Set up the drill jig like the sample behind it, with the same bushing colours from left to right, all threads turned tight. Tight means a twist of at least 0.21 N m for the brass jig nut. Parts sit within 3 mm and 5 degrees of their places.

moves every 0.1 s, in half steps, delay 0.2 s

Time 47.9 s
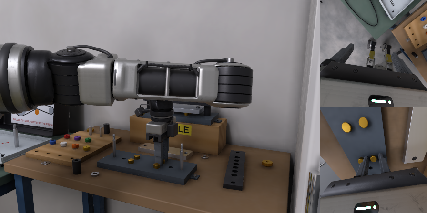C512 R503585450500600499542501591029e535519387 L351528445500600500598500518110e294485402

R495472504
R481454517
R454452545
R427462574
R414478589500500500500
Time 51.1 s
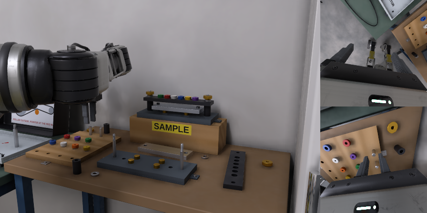C512 R433573521500600500542500591029e469511459 L351528445500600500598500518110e294485402

R500522500
R500510500
hold
hold
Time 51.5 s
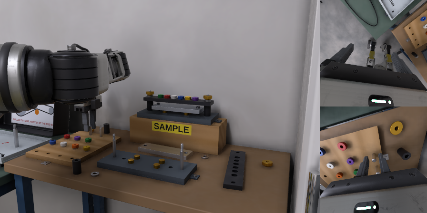C512 R433581521500600500542500591029e468515459 L351528445500600500598500518110e294485402

R500500500500498500471
hold
R500500500500500500500
hold
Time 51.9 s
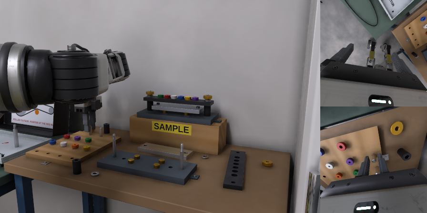C512 R433581521500600500541500591024e468515459 L351528445500600500598500518110e294485402

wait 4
R498500499
hold
hold
R499478497
R500450496
R508416486
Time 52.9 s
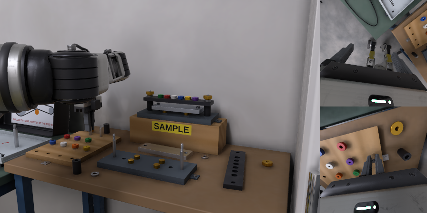C512 R433581521500600500541500591011e468515459 L351528445500600500598500518110e294485402

R519398474e544436490
R535412449
R552440423
R563462407
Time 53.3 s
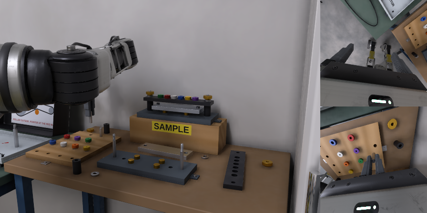C512 R434566518500600500541500591011e474506458 L351528445500600500598500518110e294485402

R567474400
R569480396
R569482396
R569482396
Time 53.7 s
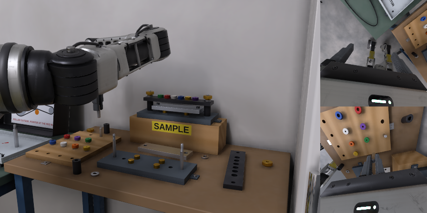C512 R448556497500600500541500591011e497499448 L351528445500600500598500518110e294485402

R569482396
R570486395
R568496398
R555536418
